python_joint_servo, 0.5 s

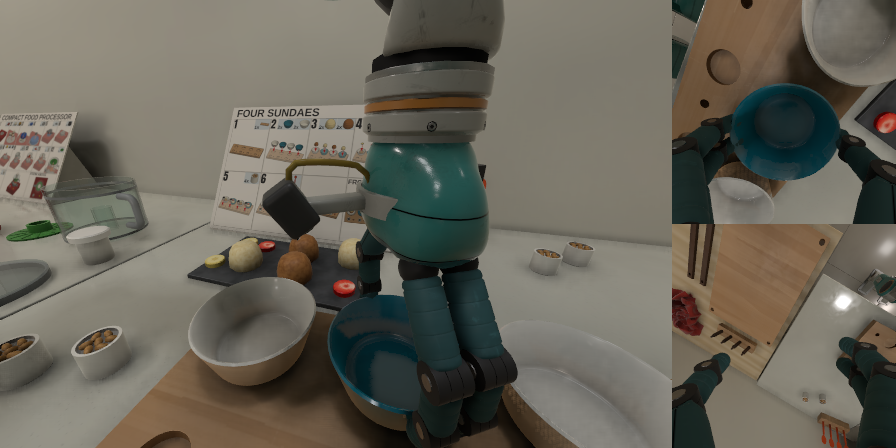R joints 62 135 -38 114 -62 89 70, 272 -503 346, 20 -17 -97, -47 85 -25, 112, tips 0 -65 145, 12 64 147, -12 63 147. L joints 102 39 -91 115 -86 71 125, 340 17 69, 0 -2 -100, 87 50 -1, 92, tips 0 58 146, 12 -51 147, -12 -51 147. Torso joints 487. Base. Head 16 22. Camera 198 25 222, 89 25 -37, 27 -96 0
right.servo_j([1.082, 2.352, -0.663, 1.988, -1.081, 1.560, 1.228])
right.gripper.move(0.112)
right.move_thumb(0.000, -0.065, 0.145)
right.move_index(0.012, 0.064, 0.147)
right.move_middle(-0.012, 0.063, 0.147)
left.servo_j([1.773, 0.683, -1.580, 2.002, -1.510, 1.243, 2.179])
left.gripper.move(0.092)
left.move_thumb(0.000, 0.058, 0.146)
left.move_index(0.012, -0.051, 0.147)
left.move_middle(-0.012, -0.051, 0.147)
torso.move(0.487)
base.move(0.000, 0.000, 0.000)
head.move(0.274, 0.384)

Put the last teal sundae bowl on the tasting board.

right.gripper.move(0.113)
right.move_middle(-0.012, 0.064, 0.147)
left.servo_j([1.771, 0.683, -1.582, 2.002, -1.512, 1.242, 2.180])
left.gripper.move(0.108)
left.move_thumb(0.000, 0.068, 0.145)
left.move_index(0.012, -0.062, 0.147)
left.move_middle(-0.012, -0.062, 0.147)
